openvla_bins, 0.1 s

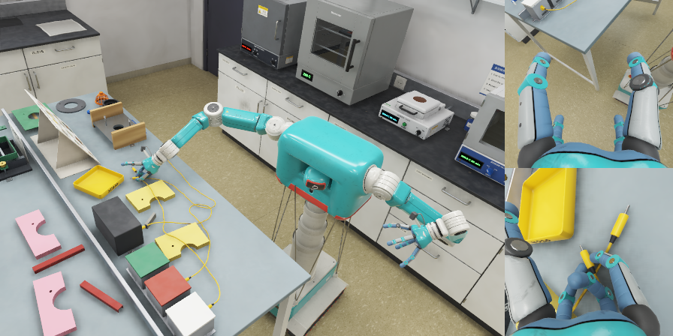R -538 43 1828, -75 59 29, 63 51 59, 67, tips 0 -98 105, 11 0 124, 0 -17 79, -12 0 124. L 506 275 1386, -83 42 37, -25 -87 42, 126, tips 0 73 123, 73 0 123, 0 -73 123, -73 0 123. Base. Camera 1214, 8 -78 -61

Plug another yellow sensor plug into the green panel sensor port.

128 127 127 128 128 128 136 128 128 128 127 128 127 128 128 128 128 128 128 128 128 128 128 128 128 255 128 128 128 128 128 128 128 128 128 128 128 128 128 128 128
